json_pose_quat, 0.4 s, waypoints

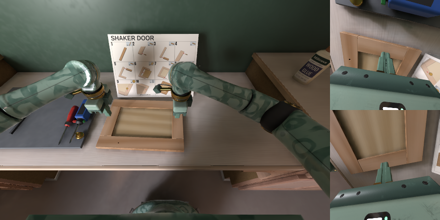R 489 -53 827, 0 1 -100, 100 -3 0, 0. L 501 252 826, 0 0 -100, 100 -4 0, 0. Base. Head 0 53. Camera 181 0 1270, 60 0 -80, 0 -100 0
{"right": {"position": [0.489, -0.053, 0.827], "rotation": [0.002, -0.718, -0.696, -0.003], "gripper": 0.000}, "left": {"position": [0.501, 0.252, 0.826], "rotation": [0.001, -0.720, -0.694, -0.001], "gripper": 0.000}, "base": [0.000, 0.000, 0.000], "head": [0.000, 0.922]}

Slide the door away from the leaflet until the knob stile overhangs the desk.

{"right": {"position": [0.523, -0.055, 0.819]}, "left": {"position": [0.536, 0.252, 0.819], "rotation": [0.001, -0.719, -0.695, -0.003], "gripper": 0.005}}
